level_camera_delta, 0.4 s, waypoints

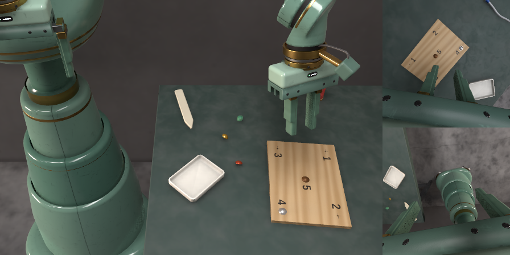R -256 384 508, 0 100 0, -99 0 -16, 110. L 200 506 513, 10 96 -25, -93 0 -38, 31. Camera 671, 0 71 71, 100 0 0

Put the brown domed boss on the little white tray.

R500500500 L538606494476478487500
